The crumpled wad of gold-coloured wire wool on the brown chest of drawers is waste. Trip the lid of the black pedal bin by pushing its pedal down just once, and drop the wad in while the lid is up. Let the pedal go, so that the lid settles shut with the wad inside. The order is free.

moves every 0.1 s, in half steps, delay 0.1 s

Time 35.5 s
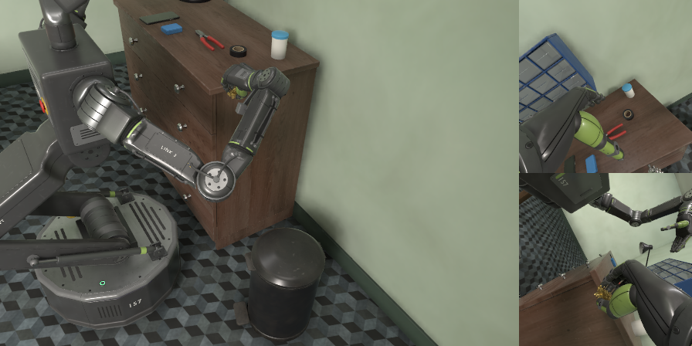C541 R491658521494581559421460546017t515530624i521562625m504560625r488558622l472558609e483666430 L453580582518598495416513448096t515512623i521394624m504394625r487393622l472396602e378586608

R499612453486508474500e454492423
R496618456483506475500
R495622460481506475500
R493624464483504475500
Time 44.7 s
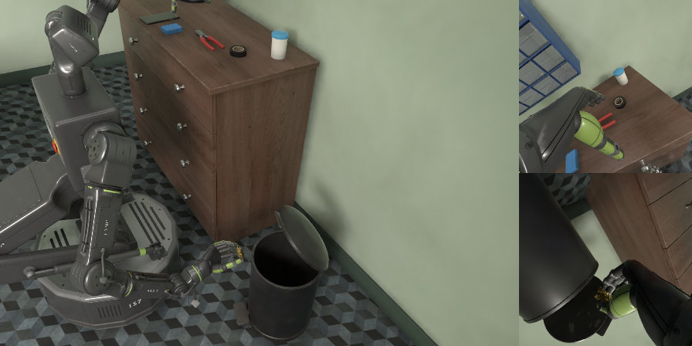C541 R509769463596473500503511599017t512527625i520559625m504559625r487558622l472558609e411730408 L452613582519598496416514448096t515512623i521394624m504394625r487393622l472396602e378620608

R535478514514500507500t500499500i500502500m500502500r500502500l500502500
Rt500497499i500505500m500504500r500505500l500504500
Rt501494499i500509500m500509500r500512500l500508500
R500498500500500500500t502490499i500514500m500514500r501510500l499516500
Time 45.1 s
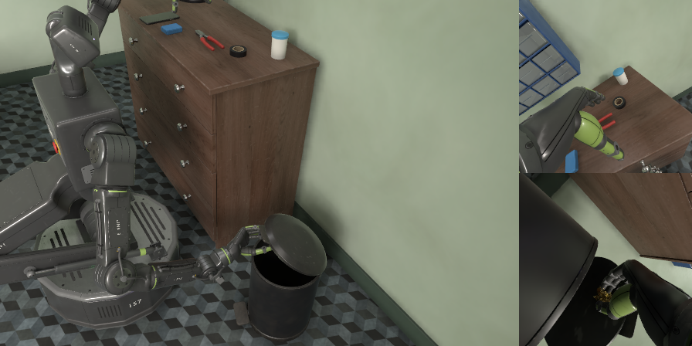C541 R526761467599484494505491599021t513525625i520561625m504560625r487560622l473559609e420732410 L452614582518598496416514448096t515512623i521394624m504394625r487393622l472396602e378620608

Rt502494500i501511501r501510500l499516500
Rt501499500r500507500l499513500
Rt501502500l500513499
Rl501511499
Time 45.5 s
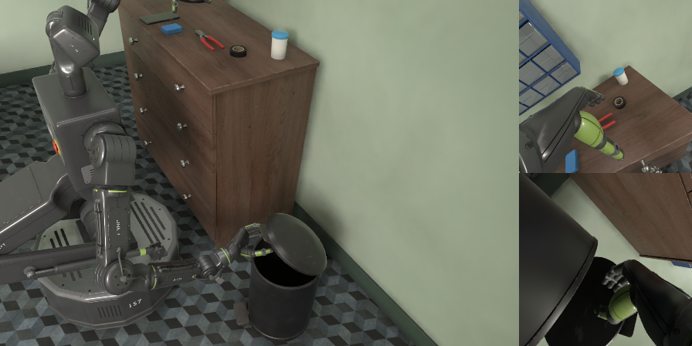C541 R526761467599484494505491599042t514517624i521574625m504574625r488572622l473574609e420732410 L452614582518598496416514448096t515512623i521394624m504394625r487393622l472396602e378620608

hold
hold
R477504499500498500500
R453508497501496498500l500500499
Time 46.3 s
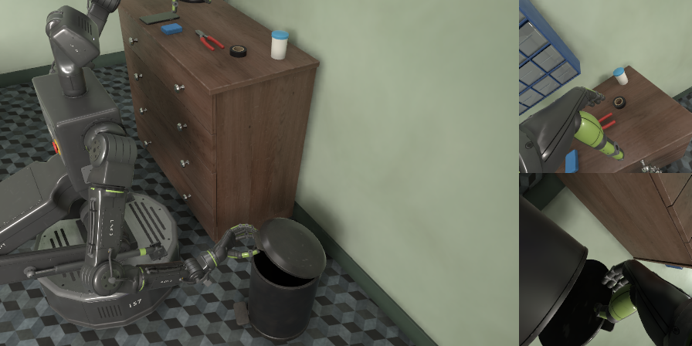C541 R513763467599483497501490599040t515519624i521574626m504574625r487575622l474582608e412729407 L452614582518598496416514448096t515512623i521394624m504394625r487393622l472396602e378620608

R420498494503494497500
R420498494504494499500e462472481
R425498496504494499500
R432496496503494499500
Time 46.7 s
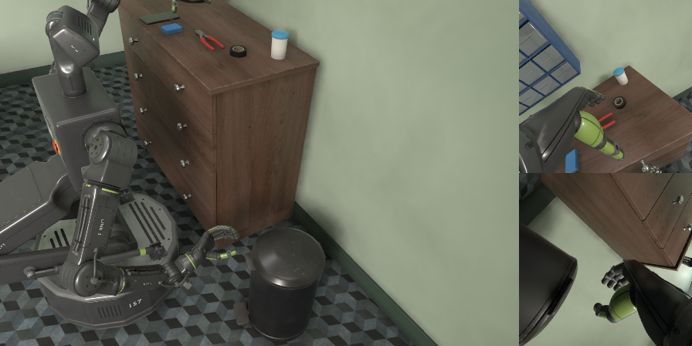C541 R495763465598482501497487599040t515519624i521574626m504574625r487575622l473578609e403724403 L452613582518598496416514448096t515512623i521394624m504394625r487393622l472396602e378620608

R440496496502496501500
R453494497502496501500
R473496497
hold
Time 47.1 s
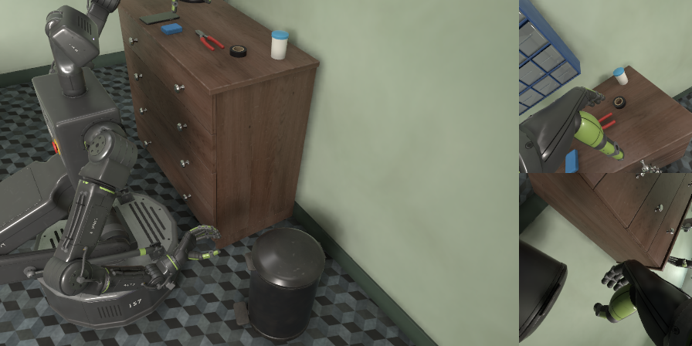C541 R482762464598482504493485599040t515519624i521574626m504574625r487575622l473577609e396719400 L452614582518598496416514448096t515512623i521394624m504394625r487393622l472396602e378620608

hold
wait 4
R499498502
hold
hold
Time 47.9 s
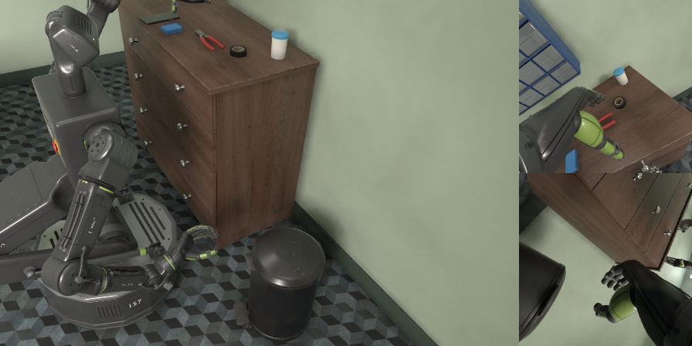C541 R480762464598482505493485599040t515519624i521574626m504574625r487575622l473577609e396718400 L452614582518598496416514448096t515512623i521394624m504394625r487393622l472396602e378620608

hold
hold
hold
hold
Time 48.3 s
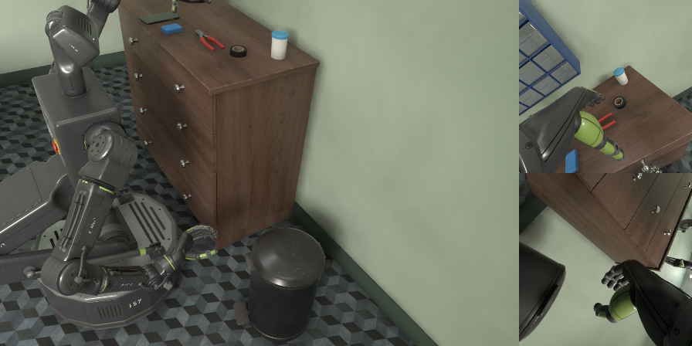C541 R480762464598482505493485599040t515519624i521574626m504574625r487575622l473577609e396718400 L452614582518598496416514448096t515512623i521394624m504394625r487393622l472396602e378620608

hold
hold
hold
hold
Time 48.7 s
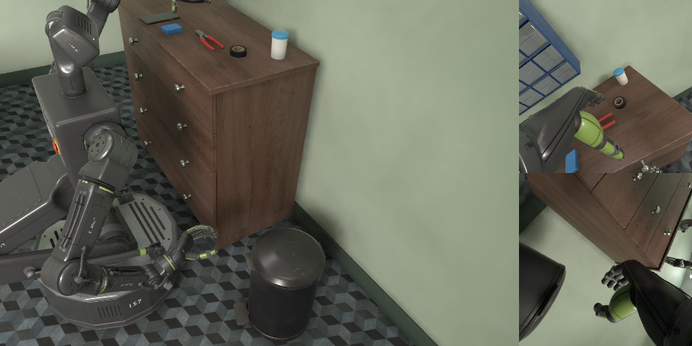C541 R480762464598482505493485599040t515519624i521574626m504574625r487575622l473577609e396718400 L452614582518598496416514448096t515512623i521394624m504394625r487393622l472396602e378620608

done
